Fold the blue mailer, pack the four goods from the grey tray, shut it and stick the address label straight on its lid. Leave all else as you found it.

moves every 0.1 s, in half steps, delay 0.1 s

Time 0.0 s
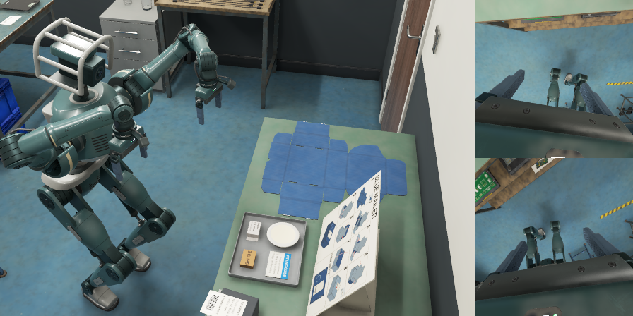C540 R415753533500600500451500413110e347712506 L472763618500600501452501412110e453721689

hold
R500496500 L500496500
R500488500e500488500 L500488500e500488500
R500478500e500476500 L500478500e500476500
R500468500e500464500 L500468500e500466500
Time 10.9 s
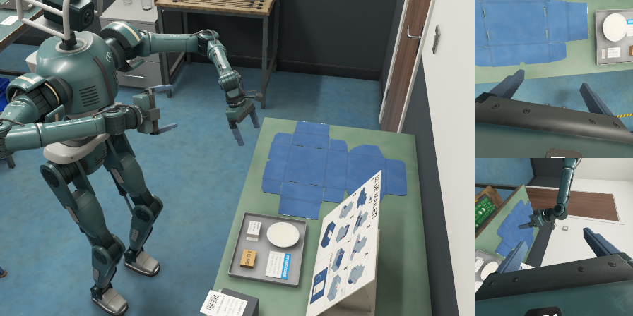C540 R449718561573521565509403522110e345693489 L508775601532593482451500413110e468723683

R518560434584568563500
R511572426583570561500e489526494
R502584421581574560500e491524495
R498592415577580557500e493530492
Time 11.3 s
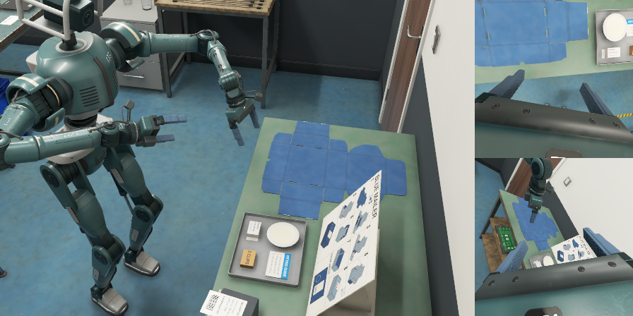C540 R453732546589527537544427448110e342700487 L508775601532593482451500413110e468723683

R491598409571584553500e500532494
R488596401560584547500e507528497
R489586399547580541500e514528498
R493576399533574538500e526530500
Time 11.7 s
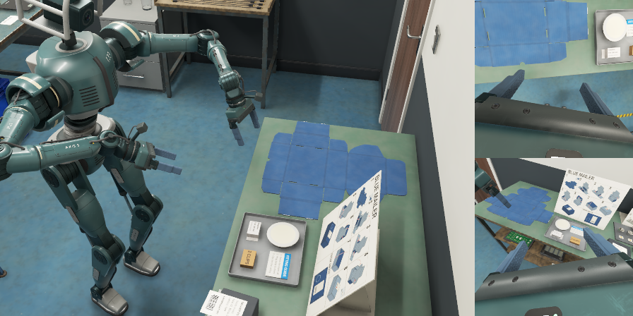C540 R451753526586551500513479403110e343707486 L508775601532593482451500413110e468723683

R500564405521564537500e532530500
R507550417514552533500e543530504
R510536435512540530500e543530504
R507528454511530528500e537528506
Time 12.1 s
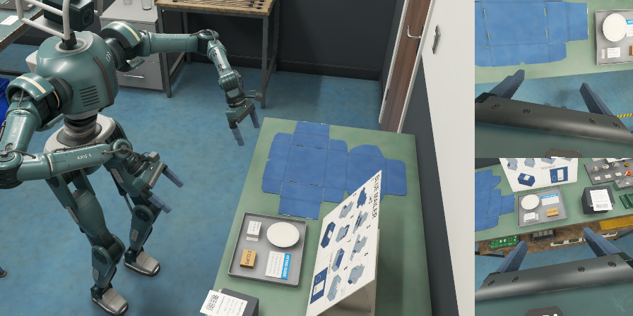C540 R451766506564573476472493404110e351714487 L508775601532593482451500413110e468723683

R503524466512522525500e531526507
R502524478514518523500e526528506 L498502501
R500520485515516520500e522522506
R496520491513512516500e517520506
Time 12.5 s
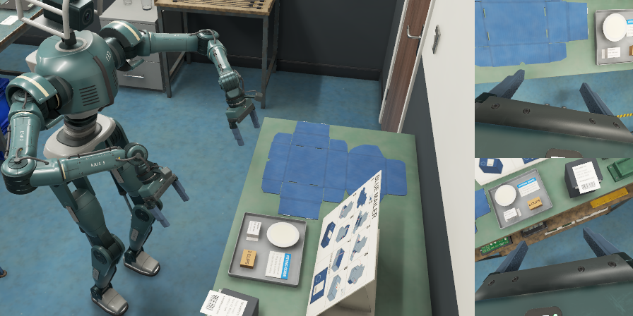C540 R452771500545586475458496409110e357719488 L508775601532593482451500413110e468723683

R496516495511508515500e517516506
R496514500510506513500e517514506
R498508501508504510500e510512504
R498506501507504506500
